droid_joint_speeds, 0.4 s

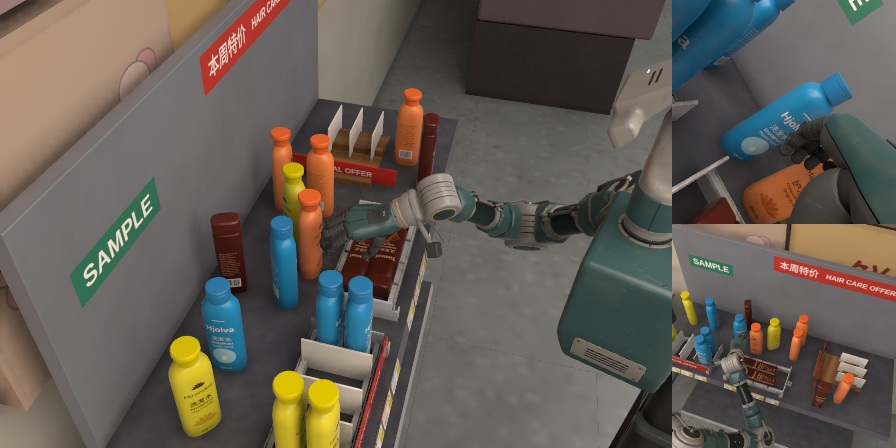R joints 37 24 -41 123 23 -76 10, 535 27 115, 42 3 -91, 66 68 33, 70, tips 15 5 124, 21 90 126, 4 90 125, -12 90 122, -28 92 108. Torso joints 673. Base. Camera 66 802 975, 41 -64 -65, -84 -55 1

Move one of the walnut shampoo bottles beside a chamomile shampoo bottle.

[-0.20, -0.31, 0.14, -0.06, -0.31, -0.46, 0.76, 0.27, 0.000, 0.000, 0.000, 0.000, 0.000, 0.000, 0.000, 0.000, 0.000, 0.000, 0.000, 0.000, 0.000, 0.000, 0.000, 0.000, 0.000, 0.000, 0.000]
